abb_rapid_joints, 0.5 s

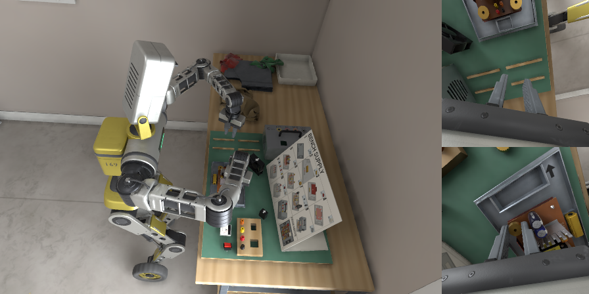R joints 97 19 -108 98 -85 74 5, 419 -35 873, 0 0 -100, -95 31 -1, 22. L joints 94 55 -86 117 96 -96 -55, 385 210 964, -1 0 -100, -88 47 0, 28. Torso joints 375. Base. Camera 310 -742 1988, 2 64 -76, 100 3 5
T_ROB_R: MoveAbsJ [97.4,18.8,-107.6,97.6,-85.2,74.1,4.9], vmax, fine, tool0;
T_ROB_R: g_MoveTo 22.4;
T_ROB_L: MoveAbsJ [93.9,55.1,-85.7,117.3,95.7,-95.8,-55.3], vmax, fine, tool0;
T_ROB_L: g_MoveTo 28.2;
Set_torso [374.6];
Set_base [0.0,0.0,0.0];

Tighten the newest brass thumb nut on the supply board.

T_ROB_R: MoveAbsJ [96.7,19.3,-106.7,97.5,-85.6,74.6,-27.5], vmax, fine, tool0;
T_ROB_R: g_MoveTo 37.4;
T_ROB_L: MoveAbsJ [93.9,55.1,-85.7,117.3,95.8,-95.8,-55.3], vmax, fine, tool0;
